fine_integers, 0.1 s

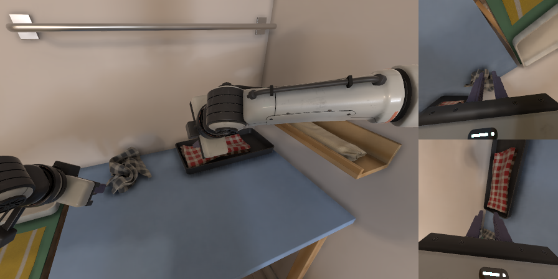R 616 39 147, 73 25 -64, -59 -24 -77, 30. L 512 307 57, 68 9 -73, 12 96 24, 23. Base. Head 0 32. Camera 160 0 427, 85 0 -53, 0 -100 0
61560,3860,14723,-19398,13338,-6513,3000,51182,30677,5715,2576,23864,2291,2300,0,0,0,4,5589

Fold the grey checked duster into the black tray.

61557,3865,14731,-19397,13331,-6510,3000,51475,30187,5391,3048,23691,3551,2300,-16,-2,1,4,5600
